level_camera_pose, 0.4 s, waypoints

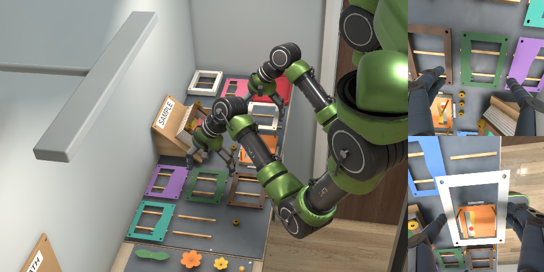R 110 1027 1342, 0 100 0, 97 0 -23, 104, tips 0 -61 146, 12 61 147, -12 61 147. L -64 1054 1126, 1 100 0, -97 1 23, 113, tips 0 66 146, 12 -64 147, -12 -64 147. Base. Camera 1128, -5 63 77, 100 8 0
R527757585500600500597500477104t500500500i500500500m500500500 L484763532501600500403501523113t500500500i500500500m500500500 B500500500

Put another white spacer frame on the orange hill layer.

R526757580500600500597500477089t500505501i500496501m500494501 L453769536500600500403500523113t500499500m500501500
